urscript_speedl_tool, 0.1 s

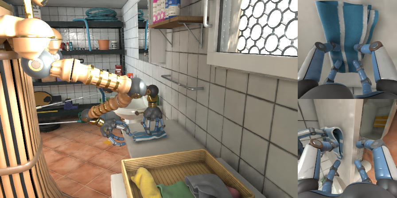R -163 593 1303, 77 60 21, -60 57 57, 80, tips 0 -50 179, 50 0 179, 0 50 179, -49 0 179. L 21 577 1345, 1 100 0, -90 1 45, 64, tips 0 42 179, 41 -1 178, -1 -42 179, -42 0 179. Base. Camera 611, 0 25 97, 100 1 0

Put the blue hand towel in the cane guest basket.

speedl(in_tool([-0.001, -0.001, -0.004, 0.00, 0.00, 0.00]), a=5) # right
rq_move(151) # right
set_thumb([0.000, 0.000, 0.000]) # right
set_index([0.000, 0.000, 0.000]) # right
set_middle([0.000, 0.000, 0.000]) # right
set_ring([0.000, 0.000, 0.000]) # right
speedl(in_tool([0.031, 0.041, -0.001, 0.01, 0.00, 0.03]), a=5) # left
rq_move(169) # left
set_thumb([0.000, 0.000, 0.000]) # left
set_index([0.000, 0.000, 0.000]) # left
set_middle([0.000, 0.000, 0.000]) # left
set_ring([0.000, 0.000, 0.000]) # left
set_base([0.000, 0.000, 0.00])
